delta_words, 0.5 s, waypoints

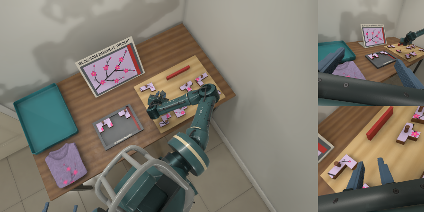R 14 1255 525, 21 62 76, 96 0 -27, 30. L -423 1062 -82, 9 8 99, 99 11 -10, 110. Base. Camera 1349, 0 94 34, 100 0 0

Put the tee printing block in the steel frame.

R right 111 away 53 cw 17 L right 0 B500500500
